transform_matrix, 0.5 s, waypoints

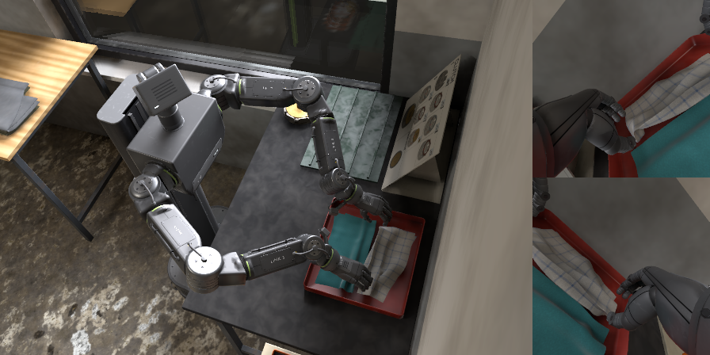R 686 -145 69, 24 1 -97, 97 7 24, 33, tips 13 18 104, 17 63 105, 3 64 105, -11 64 102, -23 65 91. L 677 54 70, 24 2 -97, -97 -7 -24, 35, tips 12 -16 104, 18 -64 105, 3 -63 105, -11 -64 102, -23 -65 92. Base. Camera 851 -691 1422, -34 47 -81, 90 42 -14
right matrix: -0.068 0.968 0.243 0.686 0.998 0.067 0.013 -0.145 -0.004 0.243 -0.970 0.069; gripper: 0.033; thumb: 0.013 0.018 0.104; index: 0.017 0.063 0.105; middle: 0.003 0.064 0.105; ring: -0.011 0.064 0.102; little: -0.023 0.065 0.091
left matrix: 0.069 -0.968 0.240 0.677 -0.998 -0.067 0.017 0.054 0.000 -0.240 -0.971 0.070; gripper: 0.035; thumb: 0.012 -0.016 0.104; index: 0.018 -0.064 0.105; middle: 0.003 -0.063 0.105; ring: -0.011 -0.064 0.102; little: -0.023 -0.065 0.092
base: 0.000 0.000 0.000

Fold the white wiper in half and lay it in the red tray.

right matrix: -0.069 0.996 0.064 0.696 0.998 0.069 0.002 -0.142 -0.002 0.064 -0.998 0.056; gripper: 0.035; thumb: 0.012 0.016 0.104; index: 0.018 0.063 0.105; middle: 0.003 0.063 0.105; ring: -0.011 0.063 0.102
left matrix: 0.069 -0.996 0.060 0.693 -0.998 -0.069 0.001 0.045 0.003 -0.060 -0.998 0.057; gripper: 0.034; thumb: 0.013 -0.015 0.104; index: 0.018 -0.063 0.105; ring: -0.011 -0.063 0.102; little: -0.023 -0.066 0.092
